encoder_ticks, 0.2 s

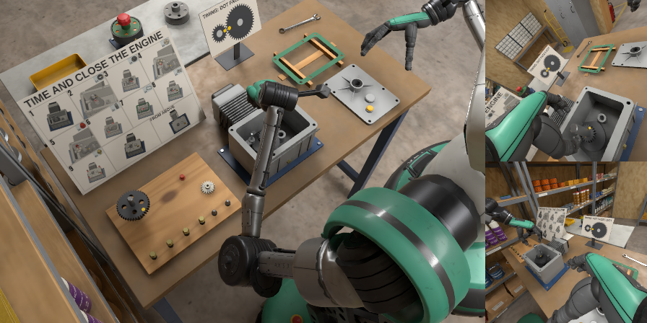R joints 0 38 23 103 93 -95 -4, 370 -306 1128, -30 64 -71, 91 42 0, 96, tips 15 -12 123, 21 106 124, 4 106 125, -13 107 122, -28 104 102. L joints 32 22 -42 113 27 -84 22, 454 18 1078, 0 1 -100, -87 49 0, 51, tips 15 -14 125, 24 -80 126, 6 -79 125, -10 -40 66, -21 -40 59. Torso joints 436. Base. Camera 5 471 1926, 39 -32 -87, -63 -78 0
2052,2481,2314,3221,3103,965,2002,96,15,-12,123,21,106,124,4,106,125,-13,107,122,-28,104,102,2414,2297,1573,3328,2354,1090,2295,51,15,-14,125,24,-80,126,6,-79,125,-10,-40,66,-21,-40,59,436,0,0,2048

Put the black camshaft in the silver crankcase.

2052,2481,2314,3222,3103,965,2002,96,15,-12,123,21,106,124,4,106,125,-13,107,122,-28,104,102,2414,2297,1574,3329,2354,1090,2295,59,15,2,125,20,-97,126,5,-52,103,-10,-40,65,-21,-40,59,436,0,0,2048
